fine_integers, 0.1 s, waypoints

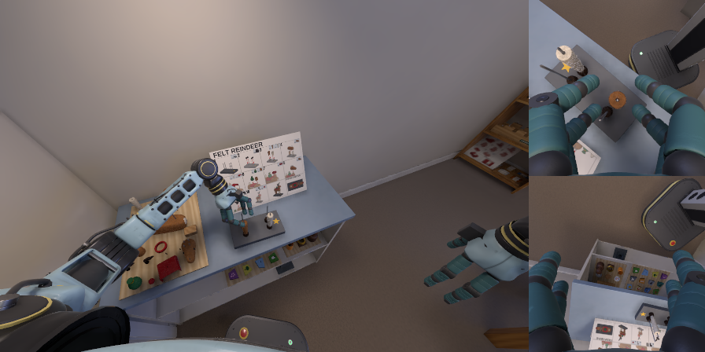R 303 -381 305, 0 1 -100, -71 71 1, 112, tips 19 -66 131, 19 66 131, -19 66 131, -19 -66 131. L 438 133 161, -22 -53 -82, -92 39 0, 36, tips 19 26 131, 19 -26 131, -19 -26 131, -19 25 131. Base. Camera 131 10 727, 67 10 -73, 14 -99 0
30264,-38087,30517,-12007,29014,129,11170,1857,-6591,13113,1857,6583,13116,-1857,6578,13118,-1857,-6574,13120,43764,13311,16098,14362,-21594,4565,3565,1857,2605,13117,1857,-2581,13112,-1857,-2561,13113,-1857,2548,13101,0,0,0

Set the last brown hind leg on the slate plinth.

30259,-38096,30519,-11986,29068,138,11170,1857,-6583,13116,1857,6567,13123,-1857,6567,13123,-1857,-6567,13123,45273,15671,18541,15367,-21033,4760,3622,1857,2615,13113,1857,-2637,13106,-1857,-2569,13110,-1857,2575,13099,-2,-3,-3
